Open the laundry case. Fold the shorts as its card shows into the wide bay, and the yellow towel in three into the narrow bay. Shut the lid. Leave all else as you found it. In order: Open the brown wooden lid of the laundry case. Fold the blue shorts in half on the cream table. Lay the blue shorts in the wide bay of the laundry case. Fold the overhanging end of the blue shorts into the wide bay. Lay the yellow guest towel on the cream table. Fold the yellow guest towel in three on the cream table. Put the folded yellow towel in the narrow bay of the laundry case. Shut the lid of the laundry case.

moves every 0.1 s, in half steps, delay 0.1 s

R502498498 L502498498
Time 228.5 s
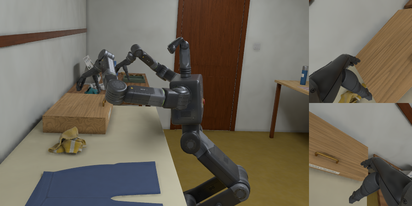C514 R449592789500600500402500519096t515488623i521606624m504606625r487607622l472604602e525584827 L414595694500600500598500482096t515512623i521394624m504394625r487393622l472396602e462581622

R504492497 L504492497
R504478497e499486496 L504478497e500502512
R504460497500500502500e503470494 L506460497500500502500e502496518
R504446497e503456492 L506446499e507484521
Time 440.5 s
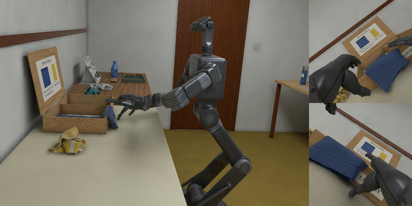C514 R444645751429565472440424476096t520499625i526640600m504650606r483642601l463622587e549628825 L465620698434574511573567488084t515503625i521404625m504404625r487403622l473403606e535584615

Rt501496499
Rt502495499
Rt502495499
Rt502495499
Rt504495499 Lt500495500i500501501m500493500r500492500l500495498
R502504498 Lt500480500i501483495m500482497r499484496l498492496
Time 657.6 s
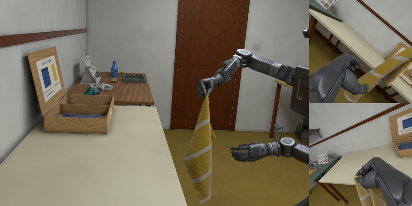C514 R572579629494550414401488500000t517542624i523553626m505548626r487547622l472549609e641542735 L610636599430526567569500573060t515491624i521416625m504416625r487415622l472413609e711626527

hold
hold
R502496498508500501500
R501496496518500502500
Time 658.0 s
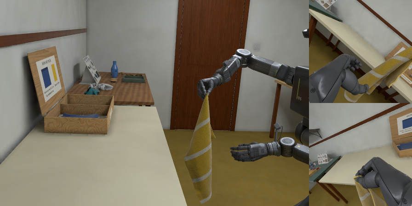C514 R572579629494552415401487500000t517542624i523553626m505548626r487547622l472549609e641540734 L610636600430526566569500573060t515491624i521416625m504416625r487415622l472413609e711626527

R501494496523500503500
R501494496525500503500
R501494496525500503500
R501494496525500503500
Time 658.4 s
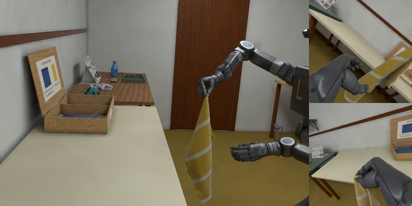C514 R572579629493565424401486497000t517542624i523553627m505548626r487547622l472549609e642526726 L610636599430526566569500573060t515491624i521416625m504416625r487415622l472413609e711626527

R502496498524502501500
R501496496524502501500
R501496496525500503500e513446446
R501496496525500503500e513454450
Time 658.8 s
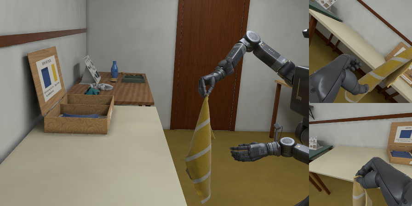C514 R572579628491577437401485495000t517542624i523553627m505548626r487547622l472549609e645513715 L610636599430526566569500573060t515491624i521416625m504416625r487415622l472413609e711626527

R502496498525500503500t505541475
R501494496525500503500e518454439
R501496496525500503500
R501496496523500503500e513472450
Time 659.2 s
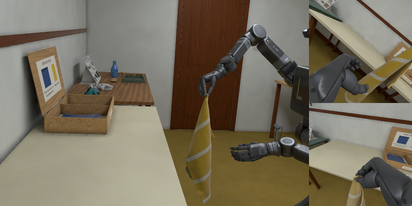C514 R572579628490587451402484493000t517542624i522553627m505548626r487547622l472549609e648504704 L610636599430526566569500573060t515491624i521416625m504416625r487415622l472413609e711626527

R501496496523500503500e509482462
R501498496525498503500e503492475
R501498496523494503500e496502488
R501498496521488503500e491510505
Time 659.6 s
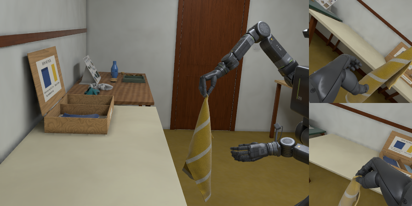C514 R572579627488593466402483488000t517542624i522553627m505548626r487547622l472549609e649502698 L610636599430526566569500573060t515491624i521416625m504416625r487415622l472413609e711626527

R502498498519486506500e488516514
R502496498517484506500e486518516
R502498498517486506500e484520516 L500498502
R502496498517486506500e484520514
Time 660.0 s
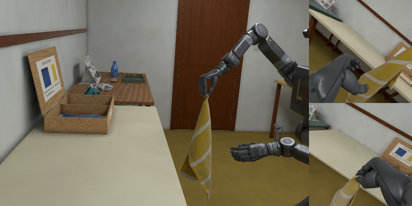C514 R572579627487596477405482476000t517542624i522553627m505548626r487547622l472549609e646505701 L610636599430526566569500573060t515491624i521416625m504416625r487415622l472413609e711626527

R501498496519486506500e483520510
R501498496519484506500e485522510
R501498496519486506500e485522508
R502498498517486506500e485522506
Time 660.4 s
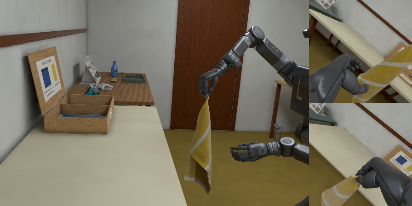C514 R572579626485598489408482464000t517542624i522553627m505549626r487547622l472549609e643510703 L610636599430526566569500573060t515491624i521416625m504416625r487415622l472413609e711626527

R501498496517486506500e485520506
R502498498519486506500e484520504
R502498498519486504500e486518502
R502498498519486504500
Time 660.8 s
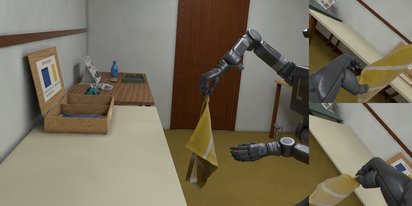C514 R572579626482598500413484453000t517542624i523553627m505549626r487547622l472549609e640514704 L609636599430526566569500573060t515491624i521416625m504416625r487415622l472413609e711626527

R503498496517486506500
R503498494517486506500
R503498496519484506500
R504498497519484506500
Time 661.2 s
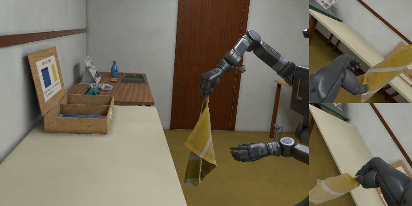C514 R572579625478597510419488442000t517542624i523553627m505549626r487547622l472549609e639514701 L610636599430526566569500573060t515491624i521416625m504416625r487415622l472413609e711626527

R504498497517486506500
R502498498517486508500
R504498497515484510500
R504498497512484513500
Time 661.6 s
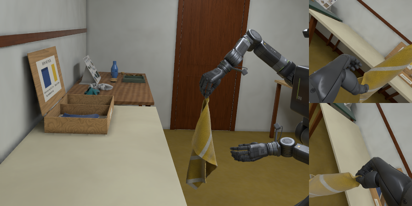C514 R572579625471594519427491433000t516542624i523553627m505549626r487547622l472549609e640513699 L609636599430526566569500573060t515491624i521416625m504416625r487415622l472413609e711626527

R504498497510484513500
R504498499512484513500
R506500499512484513500
R504500499512484513500
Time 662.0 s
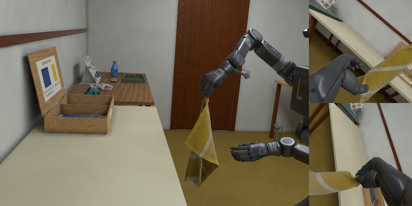C514 R572579624460589523436491424000t516542624i523553627m505549626r487547622l472549609e640512698 L610636599430526566569500573060t515491624i521416625m504416625r487415622l472413609e711626527

R504500499512482513500
R504500499512482513500e506492497
R504500499510484513500
R504500497510484513500e499506506
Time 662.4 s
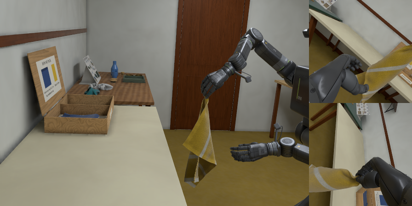C514 R572579623449583524446492416000t517542624i523553627m505549626r487547622l472549609e641511698 L609636599430526566569500573060t515491624i521416625m504416625r487415622l472413609e711626527

R504498499512484513500e490518515
R504500501512484513500
R504498499510484515500
R502502500510482513500
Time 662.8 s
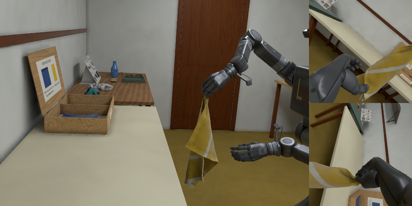C514 R573579623439575524457494410000t517543624i523553627m505549626r487547622l472549609e640513701 L609636599430526566569500573060t515491624i521416625m504416625r487415622l472413609e711626527

R504500499512482513500
R504500499512484513500
R504498499512484515500
R502500500510484513500
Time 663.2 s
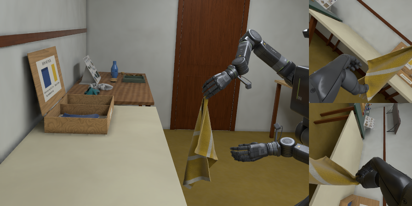C514 R573579622429567522468498405000t517543624i523553627m505549626r487547622l472549609e640514701 L610636599430526566569500573060t515491624i521416625m504416625r487415622l472413609e711626527

R502500502507490507500
hold
hold
hold
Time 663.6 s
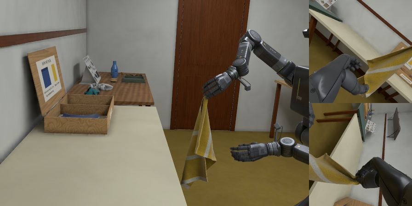C514 R573579622427564521473500404000t517543624i523553627m505549626r487547622l472549609e640514702 L610636599430526566569500573060t515491624i521416625m504416625r487415622l472413609e711626527

hold
hold
hold
hold
